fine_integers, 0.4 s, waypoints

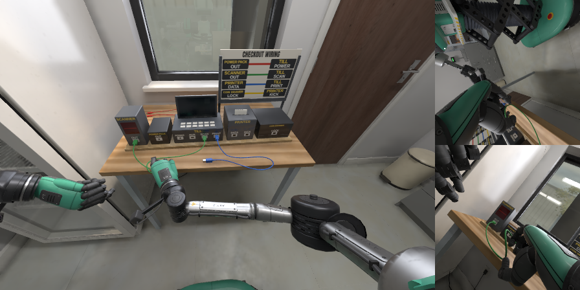R 513 173 838, 61 28 -74, 67 31 67, 14, tips 17 26 106, 17 68 108, 6 43 74, -10 40 66, -21 39 60. L 428 309 889, 74 -38 -56, 60 75 28, 17, tips 14 -25 124, 15 -70 126, 7 -43 74, -10 -40 66, -22 -39 60. Base. Head -6 34. Camera 147 -9 1293, 74 -8 -67, -10 -99 1
51339,17296,83760,14043,22001,8461,1411,1722,2644,10615,1710,6792,10782,647,4319,7419,-1008,4042,6597,-2112,3931,5956,42773,30900,88866,8610,19875,-785,1675,1449,-2476,12398,1539,-6969,12573,667,-4333,7429,-1013,-4035,6583,-2155,-3883,5961,0,0,0,-1005,6014

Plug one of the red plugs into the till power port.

49528,14729,88681,14016,22021,8490,1440,1717,2654,10601,1704,6796,10776,609,4329,7388,-1011,4050,6552,-2081,3936,5967,41828,30656,89510,4110,22563,-1831,1704,1407,-2514,12393,1538,-6995,12557,664,-4341,7448,-1016,-4041,6588,-2110,-3933,5925,17,5,-4,-1007,6013
